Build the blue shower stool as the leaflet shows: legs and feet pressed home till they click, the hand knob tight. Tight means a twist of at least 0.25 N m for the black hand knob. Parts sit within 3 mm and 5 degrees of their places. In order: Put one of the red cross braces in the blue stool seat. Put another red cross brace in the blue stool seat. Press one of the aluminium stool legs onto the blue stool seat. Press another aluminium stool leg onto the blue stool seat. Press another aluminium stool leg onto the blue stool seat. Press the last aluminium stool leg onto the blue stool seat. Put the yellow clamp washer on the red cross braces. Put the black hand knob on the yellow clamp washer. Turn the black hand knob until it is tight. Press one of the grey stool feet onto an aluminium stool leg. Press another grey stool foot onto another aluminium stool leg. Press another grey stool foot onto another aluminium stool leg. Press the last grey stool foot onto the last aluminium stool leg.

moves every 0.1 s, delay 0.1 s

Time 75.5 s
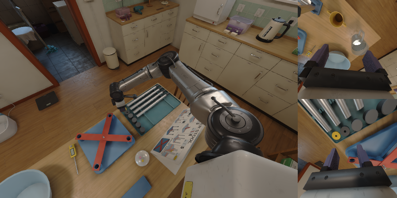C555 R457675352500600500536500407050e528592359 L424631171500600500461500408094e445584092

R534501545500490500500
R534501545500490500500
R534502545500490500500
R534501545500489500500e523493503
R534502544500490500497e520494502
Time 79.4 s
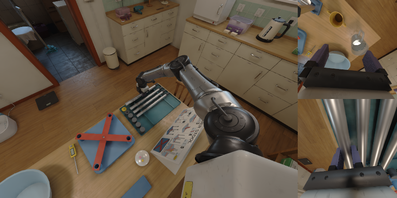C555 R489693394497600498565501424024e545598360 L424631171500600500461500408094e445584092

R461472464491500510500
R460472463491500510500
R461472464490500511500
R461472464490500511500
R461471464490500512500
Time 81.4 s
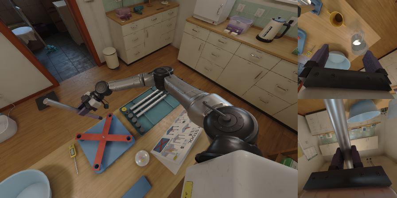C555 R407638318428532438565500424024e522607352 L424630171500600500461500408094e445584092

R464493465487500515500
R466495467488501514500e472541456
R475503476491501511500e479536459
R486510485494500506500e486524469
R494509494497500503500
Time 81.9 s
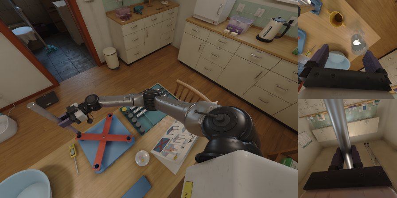C555 R391637302424502435565500424024e508627333 L424630170500600500461500408094e445584092

hold
hold
hold
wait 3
R499506500501500499500
R498513499
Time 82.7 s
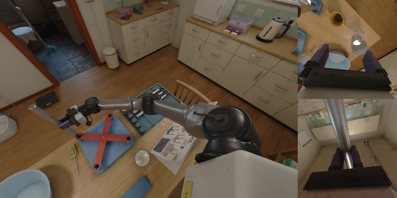C555 R390639301424500435565500424024e506631328 L424631171500600500461500408094e445584092

R498514499
R499511499
R500505499
R501502498501500500500
hold
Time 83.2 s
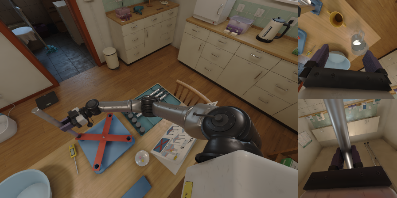C555 R389644301424501435565500424024e505633326 L424631171500600500461500408094e445584092

hold
R499499502
R499499503
hold
hold
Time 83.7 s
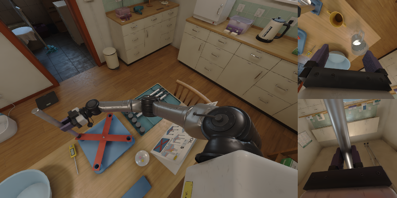C555 R389644301424502435565500424024e505632326 L424631171500600500461500408094e445584092

hold
R499506500
R499513500
R500517499
R501517500
R500515500
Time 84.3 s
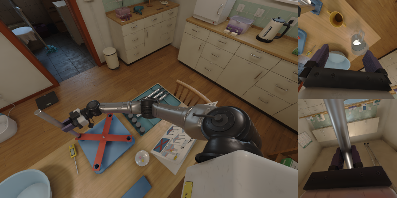C555 R389648301424501435565500424024e504634324 L424631171500600500461500408094e445584092

R500514500
R500512500
R500510500e498500498
R500511501
R501513500
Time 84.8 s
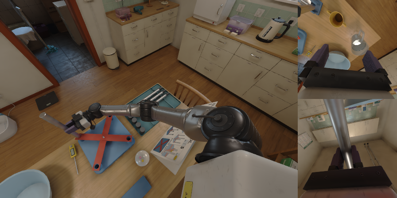C555 R389654301424501435565500424024e503635321 L424631171500600500461500408094e445584092

R502513499
hold
hold
hold
R502506499
R502500499
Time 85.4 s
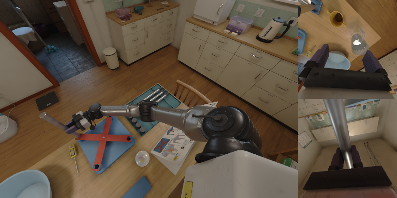C555 R389654301425499434566500425024e503636320 L424631171500600500461500408094e445584092

R501498499
hold
hold
hold
R500499501501500499520
R500500501
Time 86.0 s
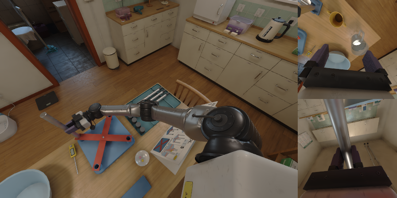C555 R389654301424501435565500424024e503636321 L424630171500600500461500408094e445584092

hold
R500500500
hold
hold
hold
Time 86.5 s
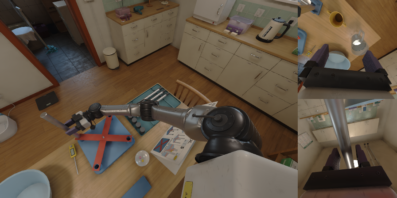C555 R389654301424501435565500424044e503635321 L424631171500600500461500408094e445584092

hold
R512501511
R525501521
R538504530503500496500
R542507532506500492500
R544509532510500489500
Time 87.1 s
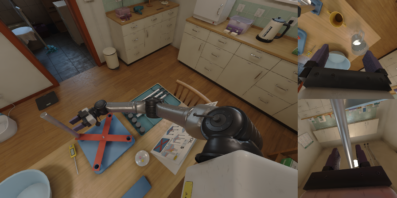C555 R398655308424504435565500424044e513636328 L424631171500600500461500408094e445584092

R544512530512500487500
R545513530512500486500
R544513530512500485500
R544512530512499485500
R544512530513499485500
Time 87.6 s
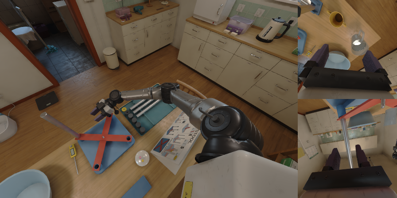C555 R422661324428535440564500424044e534626346 L424631171500600500461500408094e445584092

R545512530513499485500
R545512531513500485500e527468519
R545512531512500485500e525469516
R545511531512500486500
R546512531512499485500
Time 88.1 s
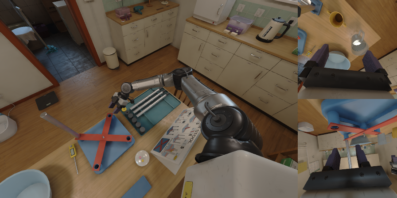C555 R445667340442565451565500424044e549610356 L424631171500600500461500408094e445584092

R546512531513499485500
R545511531513500485500
R546511531513500485500
R546511531512500485500
R546511531512500485500
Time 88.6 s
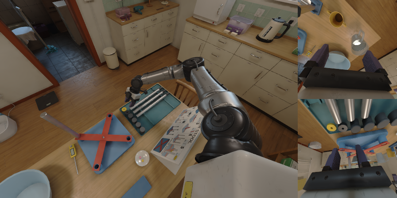C555 R472673358465589470565500424044e562597360 L424631171500600500461500408094e445584092

R546510531513500485500
R546510531513500485500
R545511531512500486500
R544514530512500486492
R535523524510500489500
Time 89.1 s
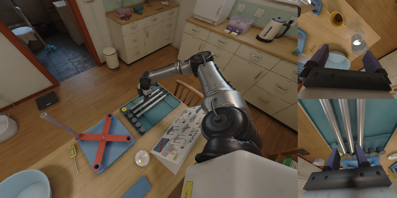C555 R494678373488599489565500424044e568592361 L424631171500600500461500408094e445584092

R523531516507500492486
R512533507
R504526502e490511499
R501515501
hold
